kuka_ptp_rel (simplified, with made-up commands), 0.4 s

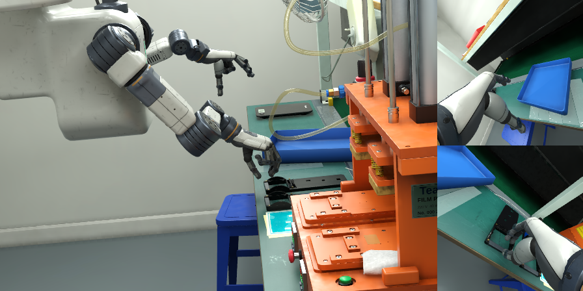R joints 37 -6 -89 84 -8 -87 88, 368 147 52, 14 2 -99, 99 4 14, 19, tips 15 30 125, 23 64 125, 6 64 125, -10 41 65, -21 39 60. L joints -52 39 60 136 38 -58 33, 309 462 250, 29 17 -94, -81 -47 -34, 96, tips 15 12 123, 24 -106 124, 6 -107 126, -10 -40 66, -22 -39 59. Torso joints 606. Camera 336 -1738 630, -4 97 -25, 99 2 -10

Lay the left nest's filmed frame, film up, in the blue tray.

R: PTP_REL {A1 0.12, A2 -1.73, A3 0.20, A4 -2.13, A5 0.48, A6 -0.32, A7 -0.87}
R: GRIP(18.9)
R: SET_ring({ring_x 0.0, ring_y -1.2, ring_z 1.0})
L: PTP_REL {A1 0.02, A2 0.03, A3 -0.03, A4 -0.09, A5 0.03, A6 0.04, A7 -0.03}
